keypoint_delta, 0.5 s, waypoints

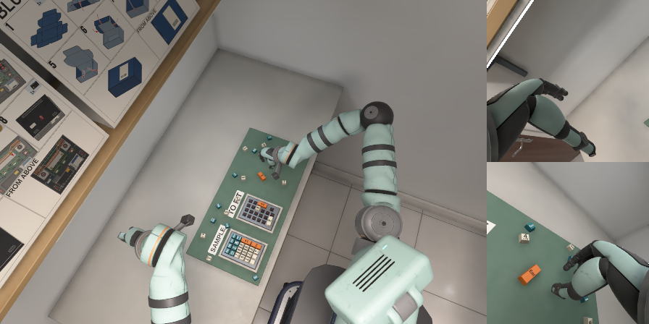R 60 1197 614, 0 100 -1, -69 0 72, 17, tips 13 19 105, 13 59 105, 6 37 61. L -245 811 204, 0 100 0, 92 0 -40, 81, tips 13 10 103, 18 -89 104, 3 -90 105. Base. Camera 2113, -2 89 46, 100 3 0

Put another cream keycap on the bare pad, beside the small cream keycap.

R494521604493501493504501512t500500500i500502500m500500501 L500500500 B500500500
